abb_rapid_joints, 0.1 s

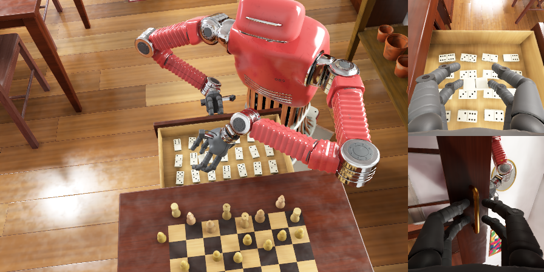R joints 45 66 -106 139 65 64 -58, 331 -107 29, 71 62 34, -25 -22 94, 21, tips 19 -19 147, 18 19 147, -18 19 147, -18 -19 147. L joints 123 33 -96 126 -114 56 -38, 546 -36 85, 40 -50 -77, -78 -63 0, 57, tips 18 36 147, 18 -37 146, -18 -33 146, -18 32 146. Torso joints 110. Camera 1053 409 1172, -45 -36 -82, -57 82 -6
T_ROB_R: MoveAbsJ [45.3,65.8,-105.6,139.3,64.6,64.3,-57.6], vmax, fine, tool0;
T_ROB_R: g_MoveTo 21.1;
T_ROB_R: Set_thumb [18.8,-18.5,146.5];
T_ROB_R: Set_index [18.4,18.6,146.7];
T_ROB_R: Set_middle [-18.4,18.5,146.9];
T_ROB_R: Set_ring [-18.4,-18.7,146.6];
T_ROB_L: MoveAbsJ [123.5,32.8,-96.2,125.6,-113.8,56.2,-38.3], vmax, fine, tool0;
T_ROB_L: g_MoveTo 56.7;
T_ROB_L: Set_thumb [18.4,36.1,146.6];
T_ROB_L: Set_index [18.4,-36.6,146.3];
T_ROB_L: Set_middle [-18.4,-32.5,146.1];
T_ROB_L: Set_ring [-18.4,32.3,146.1];
Set_torso [110.0];

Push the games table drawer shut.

T_ROB_R: MoveAbsJ [46.6,63.0,-103.7,138.7,68.5,62.5,-59.1], vmax, fine, tool0;
T_ROB_R: g_MoveTo 21.2;
T_ROB_R: Set_thumb [18.8,-19.1,146.5];
T_ROB_R: Set_index [18.4,18.1,146.6];
T_ROB_R: Set_middle [-18.4,18.1,146.8];
T_ROB_R: Set_ring [-18.4,-18.1,146.5];
T_ROB_L: MoveAbsJ [128.2,36.1,-93.1,128.2,-106.1,58.2,-40.5], vmax, fine, tool0;
T_ROB_L: g_MoveTo 57.2;
T_ROB_L: Set_thumb [18.4,36.3,146.6];
T_ROB_L: Set_index [18.4,-36.9,146.3];
T_ROB_L: Set_middle [-18.4,-30.5,146.1];
T_ROB_L: Set_ring [-18.4,30.2,146.0];
